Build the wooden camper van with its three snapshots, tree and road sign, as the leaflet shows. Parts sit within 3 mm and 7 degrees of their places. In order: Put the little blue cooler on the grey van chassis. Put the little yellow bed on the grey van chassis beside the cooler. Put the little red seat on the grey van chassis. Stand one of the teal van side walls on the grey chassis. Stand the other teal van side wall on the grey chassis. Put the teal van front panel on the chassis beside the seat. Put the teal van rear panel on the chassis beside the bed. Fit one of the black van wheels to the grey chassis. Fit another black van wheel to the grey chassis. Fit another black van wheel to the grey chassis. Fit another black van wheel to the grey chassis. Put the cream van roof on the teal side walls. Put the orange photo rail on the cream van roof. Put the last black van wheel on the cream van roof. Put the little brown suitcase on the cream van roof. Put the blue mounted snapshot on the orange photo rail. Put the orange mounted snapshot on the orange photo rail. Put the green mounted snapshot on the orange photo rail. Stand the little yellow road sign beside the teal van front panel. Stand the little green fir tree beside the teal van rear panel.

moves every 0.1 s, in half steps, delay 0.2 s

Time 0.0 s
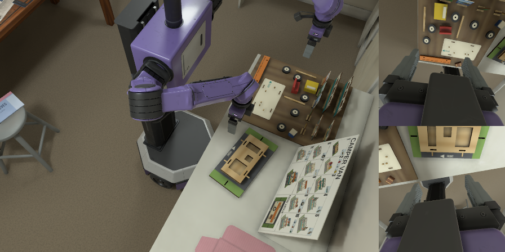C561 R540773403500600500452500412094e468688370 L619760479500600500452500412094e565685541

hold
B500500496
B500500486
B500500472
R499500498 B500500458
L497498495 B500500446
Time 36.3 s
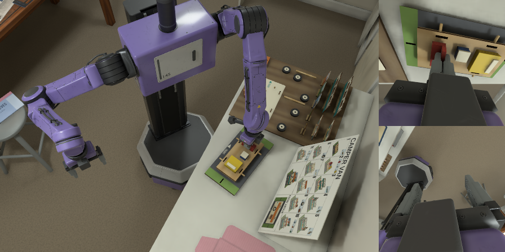C561 R407773359500600500411500455094e358752418 L554814397500600501435501424007e546690444

hold
L500502500500500500512
hold
hold
hold
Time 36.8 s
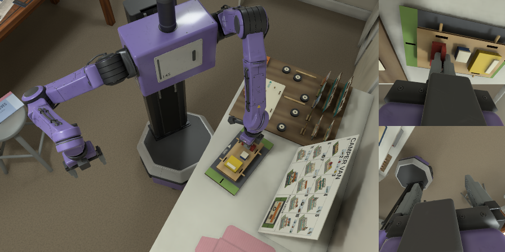C561 R407773359500600500411500455094e358752418 L554814397500600501435501424019e546690444

L500498500
L500492500
L502482500
L503466503500502500500
L511452507500504502505
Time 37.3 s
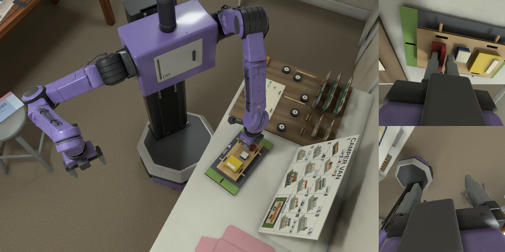C561 R407773359500600500411500455094e358752418 L554813397500600501435501424019e545690444

L527444515500510502500
L547444526500516502500
L576456541501526502500
L598470555501534502500
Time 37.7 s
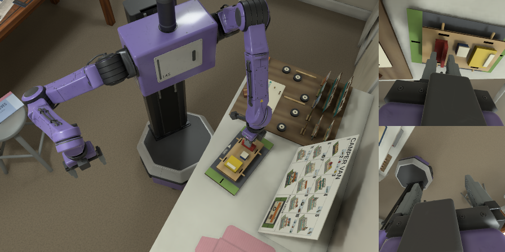C561 R407773359500600500411500455094e358752418 L558805398499600500432500427024e548685450

L616480565501542502500
L623486571501544502500
L627488572501546504500
L627488572501546504500
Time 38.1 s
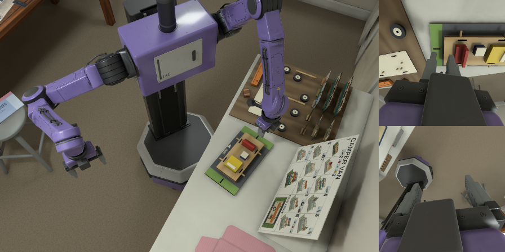C561 R407773359500600500411500455094e358752418 L574801408498600501419499442024e560682459

L627490572501546504500
L629488572501546502500
L629490572501546502500
L629488572501546502500
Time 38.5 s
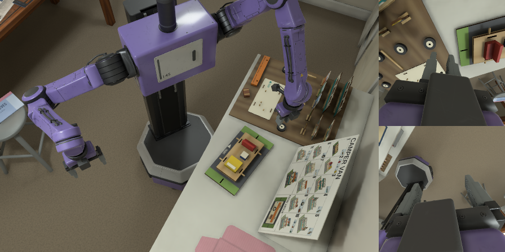C561 R407773359500600500411500455094e358752418 L594799419495600502407496464024e575683471

L629488570500546502500e570534583
L631488573500546502500
L631488573499546504500
L631488573499546504500
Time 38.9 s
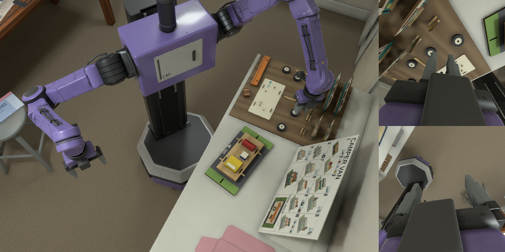C561 R407773359500600500411500455094e358752418 L614797430494600503401494489024e586688485

L631488571499546504500
L629488570499546504500
L629488570500546502500
L629490572500544502500e541564537
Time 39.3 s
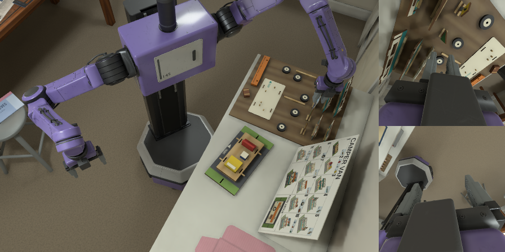C561 R407773359500600500411500455094e358752418 L634795442492600503401492515024e594696495

L623494569500542502500
L612498562499538504500
L589508548500532502500
L565514536500524502500
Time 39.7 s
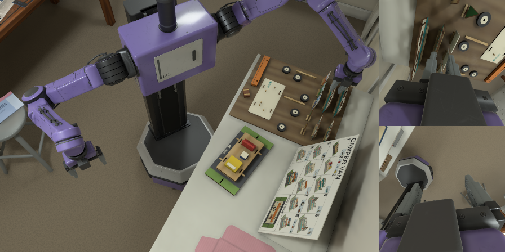C561 R407773359500600500411500455094e358752418 L654794453491599505408490537024e600706500

L540518520
L520518509
hold
hold
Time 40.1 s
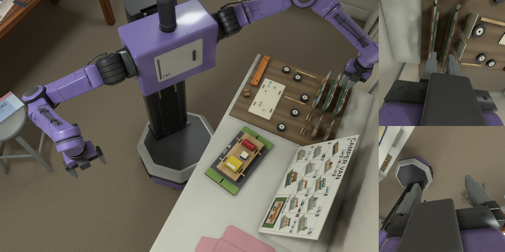C561 R407773359500600500411500455094e358752418 L662797457490599506412488547024e603712499

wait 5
L500500498
hold
hold
hold
L505500497
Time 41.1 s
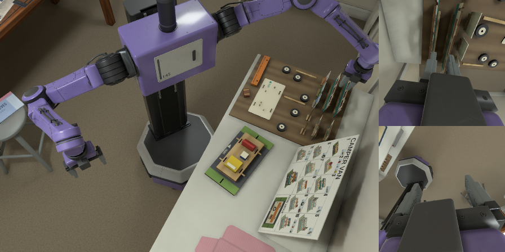C561 R407773359500600500411500455094e358752418 L662798457490599505412489547024e603713498

L512504495
L521508491500502500500
L526516486
L528524486
L524532487
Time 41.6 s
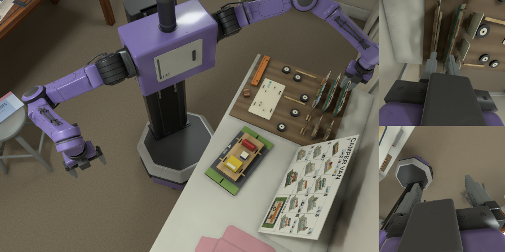C561 R407773359500600500411500455094e358752418 L664798456490599506413489547024e604715495

L516538494
L507540498
L502540500
L498536501
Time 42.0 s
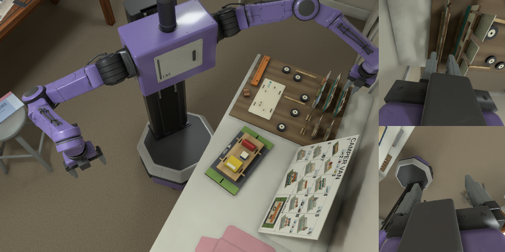C561 R407773359500600500411500455094e358752418 L668803454490599506413488548024e605720491

L498530501
L498520501
hold
L500506500
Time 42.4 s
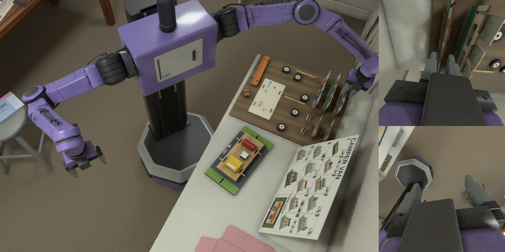C561 R407773359500600500411500455094e358752418 L668809455490599506413489548024e606722490

L500502500
hold
hold
L500500500500500500476
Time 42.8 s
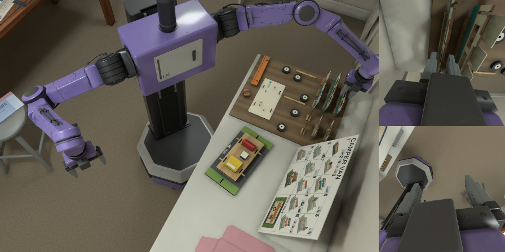C561 R407773359500600500411500455094e358752418 L668810455490599506413489548024e606722490

hold
hold
hold
hold
hold
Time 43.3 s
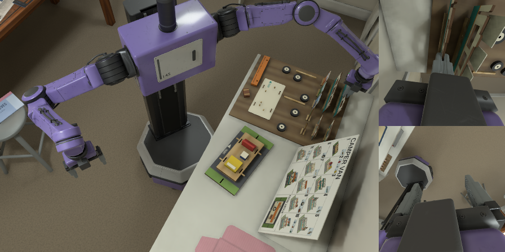C561 R407773359500600500411500455094e358752418 L668810455490599506413489548003e606722490

L500496500
L502488500
L502474499
L503456497
L498442491
L487428485498502500500
L467420474499502498500
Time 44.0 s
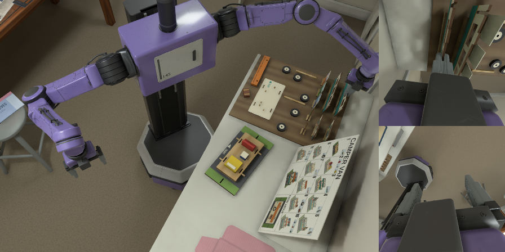C561 R407773359500600500411500455094e358752418 L668806454490599505413489548003e605720490

L445414462497504497500e479436536
L423418451497504497500
L405426440497506497500
L393440433497506497500
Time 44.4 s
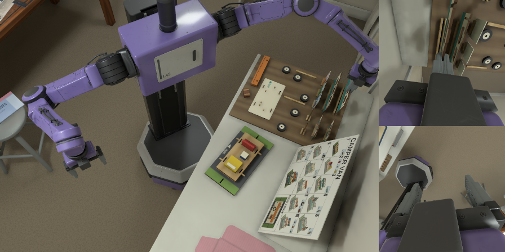C561 R407773359500600500411500455094e358752418 L663793450492600504413491549003e602710495

L382456428497506495500
L376474425495506495500
L373488422495506495500
L371496419495506497500e469458482
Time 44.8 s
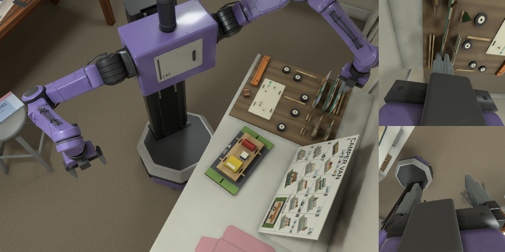C561 R407773359500600500411500455094e358752418 L647784439495600503415495552003e596699497

L371500419495506495500e470462472
L371504419495506495500
L369506419495506495500
L369510419495506495500
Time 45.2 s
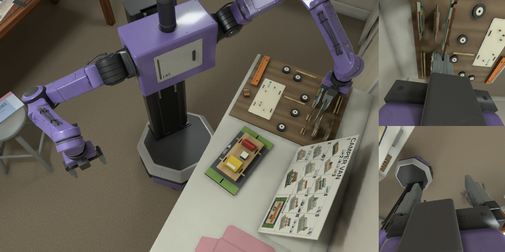C561 R407773359500600500411500455094e358752418 L627783427499600500416499555003e591692493

L369514419495508495500
L371520419495508495500
L371524419495508497500e460484427
L371526419495506497500e455488421
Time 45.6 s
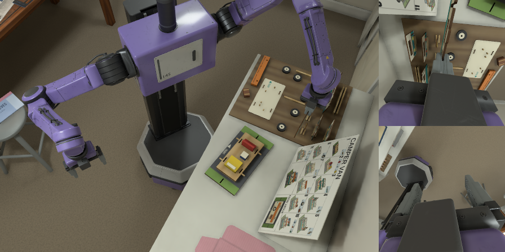C561 R407773359500600500411500455094e358752418 L607784414502600498418503557003e584687483

L371526419495506495500e450492418
L371526419495506495500
L369526419495508495500
L369526419495508495500
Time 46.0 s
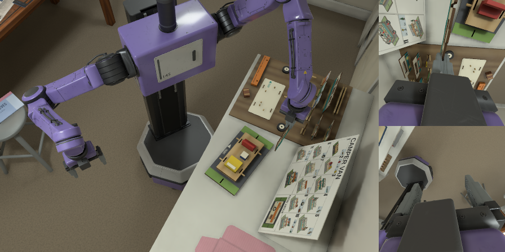C561 R407773359500600500411500455094e358752418 L587788401506600496420507560003e576685470

L371526421495506495500
L381528430495506495500
L393534441495506497500
L415536459
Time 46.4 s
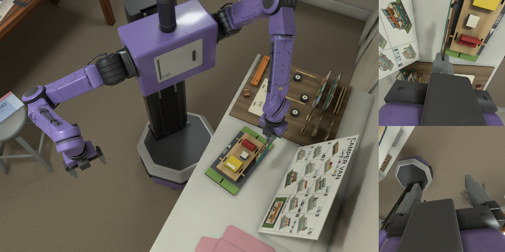C561 R407773359500600500411500455094e358752418 L568792389509599493423511563003e565686457

L437540479
L463536493498502500500
L479528501
L489518503
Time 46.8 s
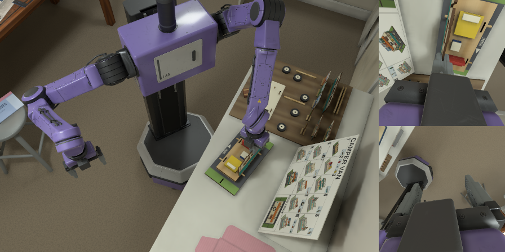C561 R407773359500600500411500455094e358752418 L555798382511599491425514564003e557688449

hold
L498504501
hold
hold
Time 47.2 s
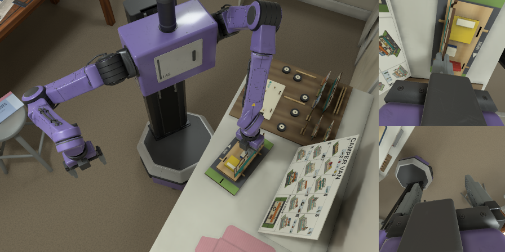C561 R407773359500600500411500455094e358752418 L553800382511599491425514565003e556689448

hold
hold
hold
L500500502
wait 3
L500504498
L500508498500498500500
L500510498
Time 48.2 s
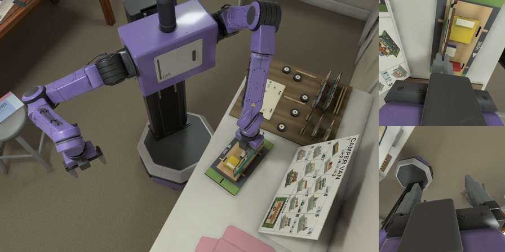C561 R407773359500600500411500455094e358752418 L552801383511599491425514565003e556689448

L500510498
L500508500
hold
L500504502
